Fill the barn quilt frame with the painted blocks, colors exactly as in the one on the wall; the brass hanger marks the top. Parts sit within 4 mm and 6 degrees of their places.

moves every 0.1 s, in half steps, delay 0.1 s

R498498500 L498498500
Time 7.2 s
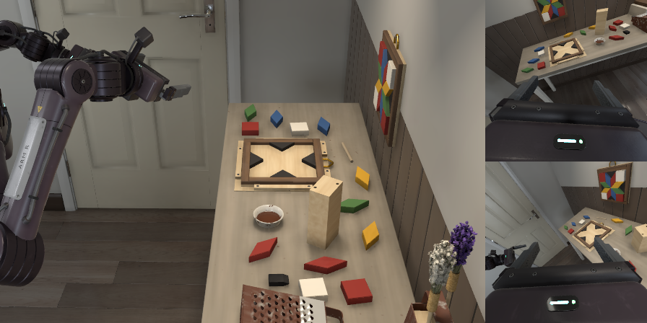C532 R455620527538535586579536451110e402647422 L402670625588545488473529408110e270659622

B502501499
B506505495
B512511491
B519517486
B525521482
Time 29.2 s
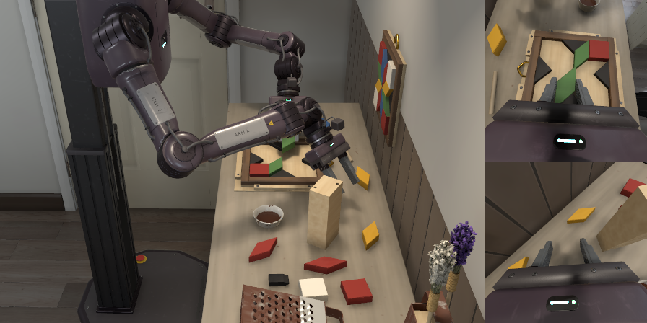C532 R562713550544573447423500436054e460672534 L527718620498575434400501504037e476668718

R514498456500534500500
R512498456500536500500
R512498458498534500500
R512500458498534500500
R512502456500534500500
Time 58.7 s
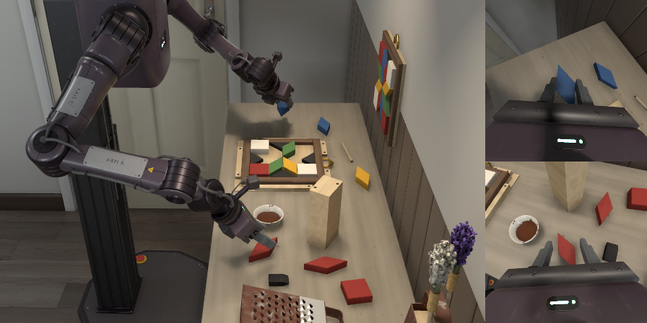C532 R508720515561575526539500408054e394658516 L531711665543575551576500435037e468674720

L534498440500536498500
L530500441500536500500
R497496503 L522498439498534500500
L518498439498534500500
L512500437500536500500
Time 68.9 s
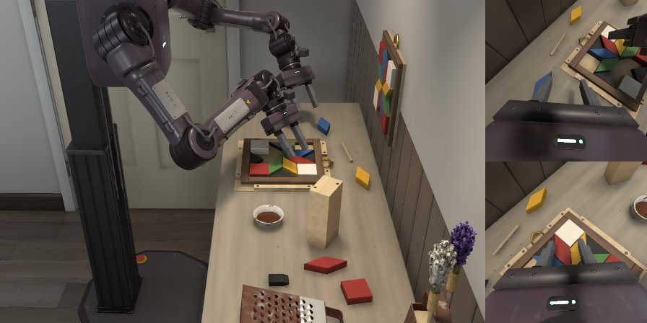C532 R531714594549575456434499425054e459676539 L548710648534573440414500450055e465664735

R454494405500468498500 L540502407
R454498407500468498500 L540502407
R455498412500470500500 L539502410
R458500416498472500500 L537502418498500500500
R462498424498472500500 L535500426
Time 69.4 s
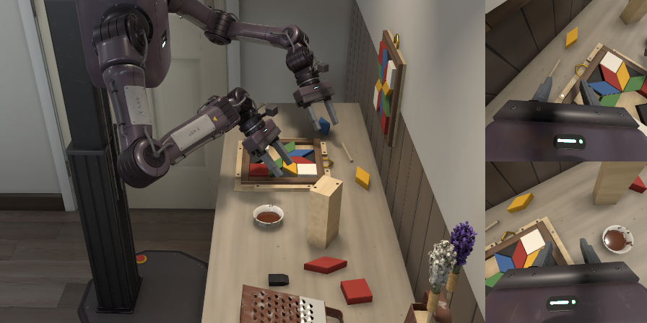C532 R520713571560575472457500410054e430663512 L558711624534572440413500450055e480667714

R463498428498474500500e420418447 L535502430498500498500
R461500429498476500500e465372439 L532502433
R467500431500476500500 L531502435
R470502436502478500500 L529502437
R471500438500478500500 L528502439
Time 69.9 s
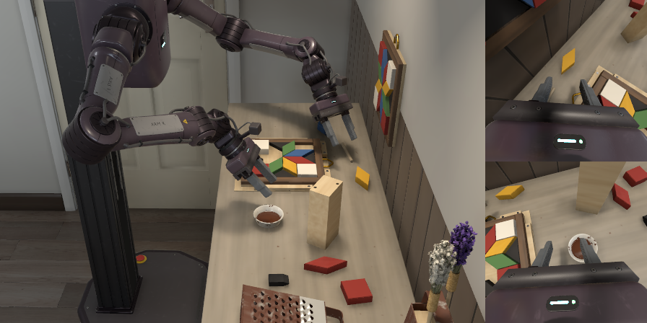C532 R510713549565575489483500401054e422625498 L569713603535572439413500450055e489664696

R474498433498474500500e536350506 L528506439498498498500
R486498417498468500500e528382521 L531514437
R504496404500466498500 L526522442498500500500
R523498407500466498500 L515526460
R546496416500468500500 L506524483
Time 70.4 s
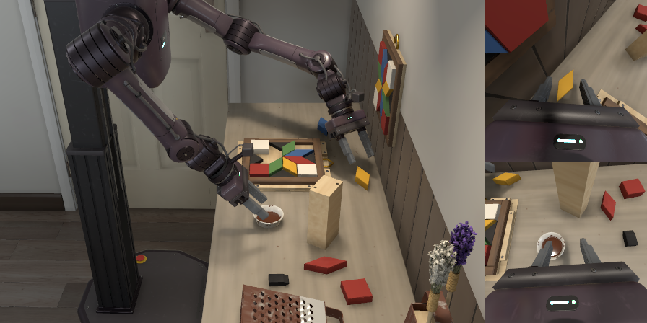C532 R508713528567574506509500400054e429596502 L577717587535571439413500450055e493657676

R565496431500470500500 L502510498
R570496446500476500500
R553498465500486500500
R538498478500490500500
R531498480498492500500
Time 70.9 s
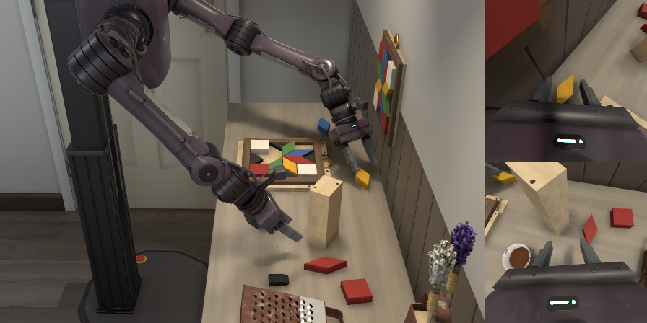C532 R526713512563574522532500405054e429605499 L578720586535571439413500450055e493657674

R535500483498492500500e476582488 L495498503
R528498478500494500500e457614492
R514498475500496500500
R510498492500494498500e487580505
R510504500500496500500e500564508
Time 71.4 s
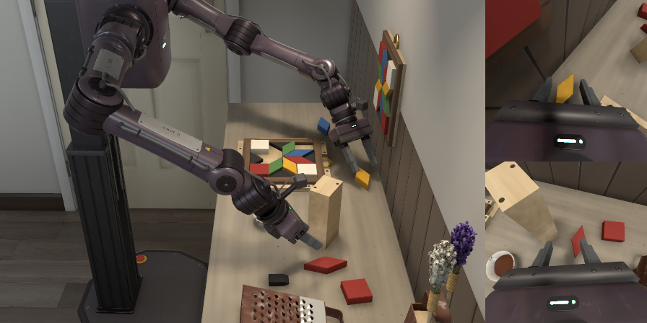C532 R534714506562574526538500407054e422628498 L578720586535571439413500450055e493657674

R515500497498496500500
R513502495498496500500
R512502492500496500500
R512504491500496500500
R514502491500496500500
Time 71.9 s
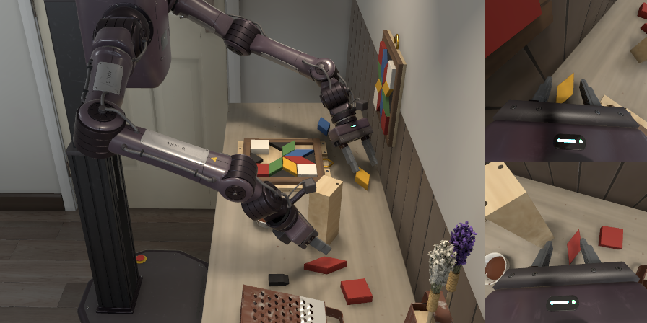C532 R538715504561574528541500409054e425638500 L578720586535571439414500450055e493657674

R514512493500496500500
R512524492500496500500
R507520497
hold
hold
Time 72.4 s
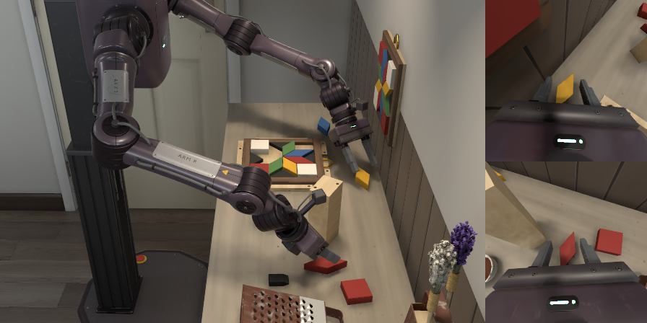C532 R542720502560574530544500410054e430645503 L578720586535571439413500450055e493657674

R496496501
hold
hold
hold
hold
R495496505 L495496505
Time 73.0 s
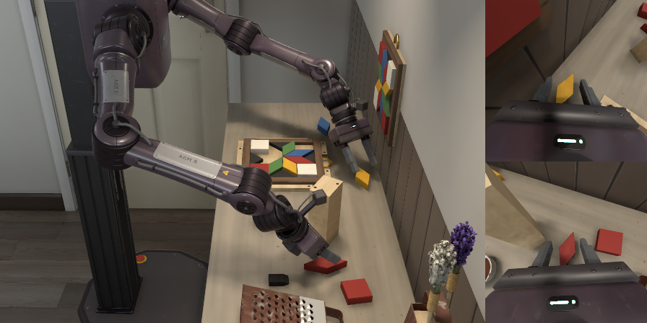C532 R542720502560574530544500410054e431645503 L578720586535571439413500450055e493657674

hold
hold
R497496503
hold
L497502503
L497516503
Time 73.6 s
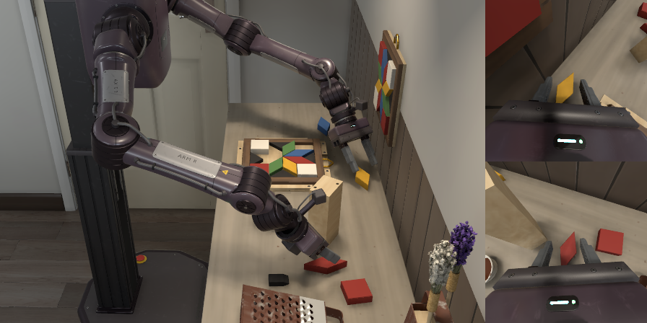C532 R542720502560574530544500410054e430644502 L578720586535571439413500450055e493657674

L495526503
L495528503
L495524503
hold
hold
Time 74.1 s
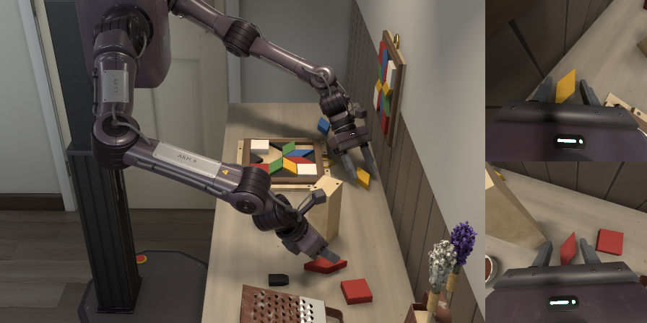C532 R542720502560574530544500410054e430644502 L578727586535571439413500450055e493657671

hold
hold
L495498503
L495498503500500498460
L495496503500500498460
L495496503500500500460
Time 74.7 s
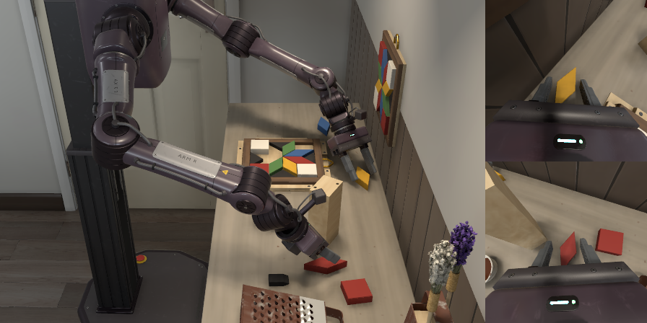C532 R542720502560574530544500410054e430644502 L578727586536571439413501450055e492658671

hold
L495496503
L495496503498500500460
L495496503498500500490
L495480505500500500490
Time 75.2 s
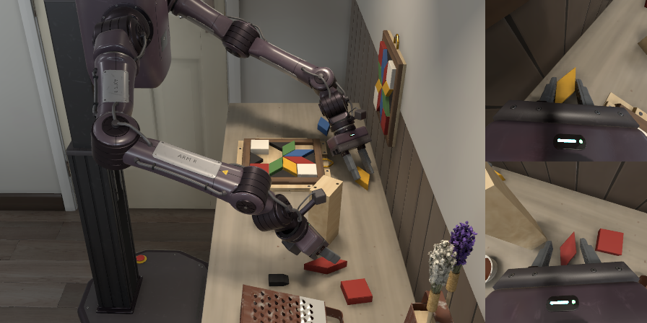C532 R542720502560574530544500410054e430644502 L577727586536570438413500450037e492658671

L495458505500500500490
L479438501500498500500e497514532
L455428500
L428442500500496500500
L406466497500492500500
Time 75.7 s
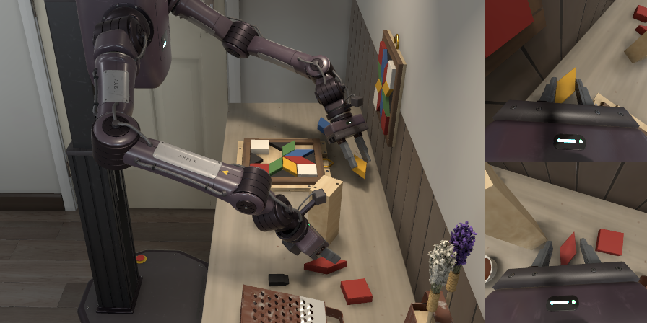C532 R542720502560574530544500410054e430644502 L569712586537571440415500448037e490664684

L394486498500492500500
L391494502498492500500e456546539
L396500517498492500500e451544544
L400500534500492500500e451534552
Re505512505 L411500557500492502500
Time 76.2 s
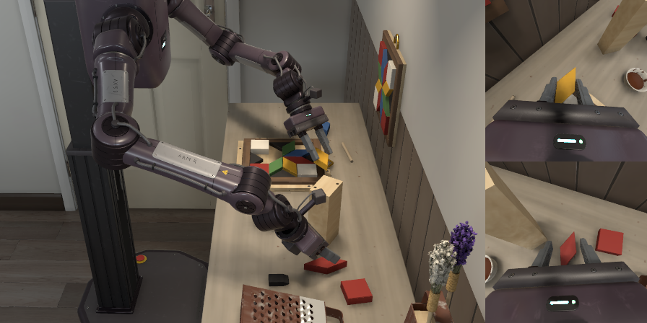C532 R542720502560574530544500410054e430644502 L540710589542570443419501441037e477676699

L423500575500490502500
L437500586500490500500
L446502592500492500500
L455510590500494500500
L461518581500494500500
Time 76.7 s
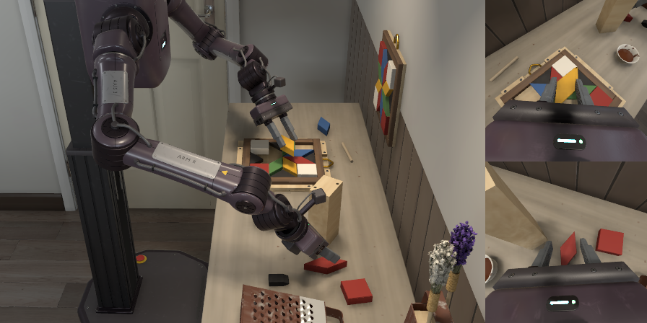C532 R542720502560574530544500410054e430645503 L524711610546571446424500435037e462676723

L472526557500496500500
L485532531500498500500
L493522513
hold
hold
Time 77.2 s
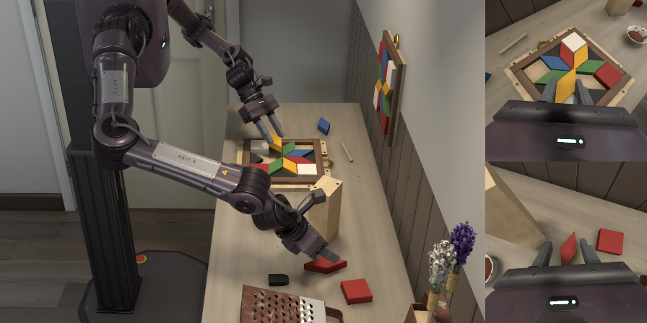C532 R542720502560574530544500410054e430646503 L519717621548571448426500433037e456673731

hold
R498510502 L502504502
R498522500498498500500 L503512503500498500500
R500526500 L502516502
R500524500 L500514502
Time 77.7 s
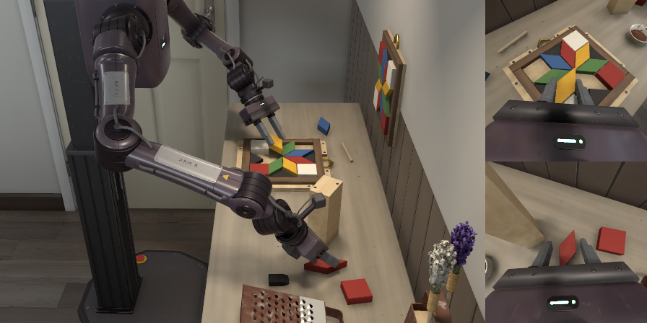C532 R542725502560574530545500411054e432648504 L519720621548571448427500432037e456673730

R498512502 L498514502
R497502503 L498516502
L497516503
L497514503
hold
